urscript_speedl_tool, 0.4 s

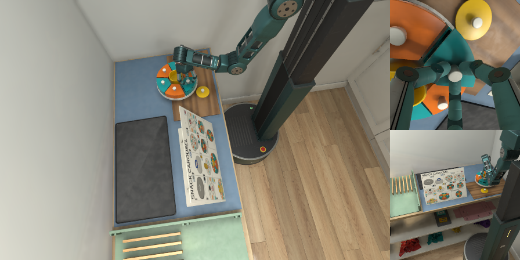R -102 1002 691, 9 98 -17, 14 -18 -97, 15, tips 0 -16 152, 13 8 152, -14 8 152. Base. Camera 1117, -6 93 37, 100 6 0

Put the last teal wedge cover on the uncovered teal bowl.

speedl(in_tool([-0.011, -0.011, 0.017, -0.05, 0.00, 0.02]), a=5)
rq_move(254)
set_thumb([0.000, 0.000, 0.000])
set_index([0.000, 0.000, 0.000])
set_middle([0.000, 0.000, 0.000])
set_base([0.000, 0.000, 0.000])
